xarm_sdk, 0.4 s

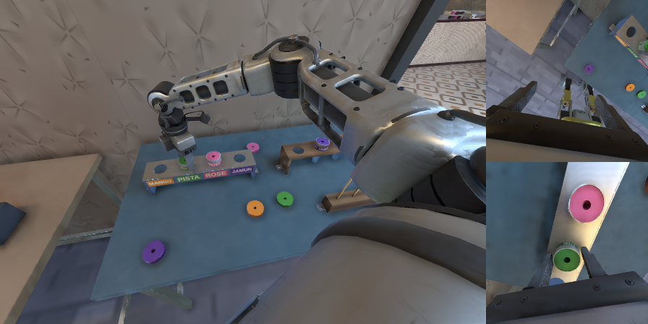R 525 -121 100, 0 0 -100, -99 -11 0, 53. L 357 188 351, 0 0 -100, 0 -100 0, 110. Base. Head -35 46. Camera 106 -46 494, 57 -40 -72, -57 -82 0
right.set_servo_cartesian([525.0, -120.6, 99.9, -180.0, 0.1, -84.0])
right.set_gripper_position(408)
left.set_servo_cartesian([356.8, 188.0, 351.3, 180.0, 0.0, 0.0])
left.set_gripper_position(850)
base.move(0.0, 0.0, 0.0)
head.move(-35.1, 45.9)

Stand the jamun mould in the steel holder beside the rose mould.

right.set_servo_cartesian([524.7, -122.0, 106.2, -180.0, 0.1, -84.0])
right.set_gripper_position(544)
left.set_servo_cartesian([357.2, 187.8, 351.3, 180.0, 0.0, 0.0])
base.move(-0.1, 0.0, 0.0)
